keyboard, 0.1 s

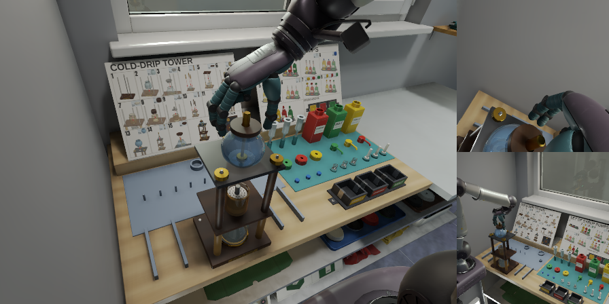R 42 232 367, -3 100 1, -96 -3 -26, 72, tips 15 3 125, 23 90 126, 6 90 126, -10 41 59, -22 41 54. Base. Camera 1383, 4 63 78, 100 -6 0

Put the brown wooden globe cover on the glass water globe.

> r5 x1
